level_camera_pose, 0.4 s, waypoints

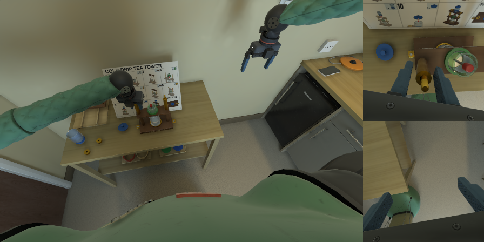R 349 467 609, 0 100 0, 98 0 19, 110. L -230 612 486, 0 98 20, 100 1 -7, 35. Base. Camera 806, 0 84 55, 100 0 0
R587617402500600500598500519110 L442653372500598520600501493035 B500500500

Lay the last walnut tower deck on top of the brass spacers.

L440631373500598520600501493035
